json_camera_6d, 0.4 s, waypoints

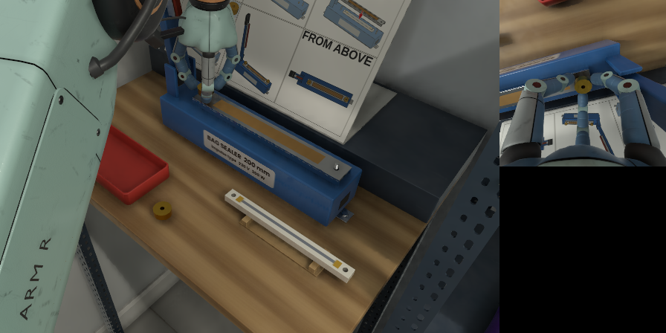R -74 -134 728, -11 68 73, -11 -74 67, 30, tips 0 -23 147, 20 11 146, -20 12 146. Base. Camera 517, 4 -72 -70
{"arm": {"position": [-0.074, -0.134, 0.728], "rotation": [-0.989, 0.007, -0.149, -0.105, -0.737, 0.667], "gripper": 0.030, "thumb": [0.000, -0.023, 0.147], "index": [0.020, 0.011, 0.146], "middle": [-0.020, 0.012, 0.146]}, "base": [0.000, 0.000, 0.000]}

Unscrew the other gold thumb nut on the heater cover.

{"arm": {"position": [-0.074, -0.134, 0.728], "rotation": [-0.993, -0.036, -0.111, -0.049, -0.736, 0.675], "gripper": 0.010, "thumb": [0.000, -0.016, 0.145], "index": [0.012, 0.007, 0.145], "middle": [-0.012, 0.006, 0.145]}, "base": [0.000, 0.000, 0.000]}
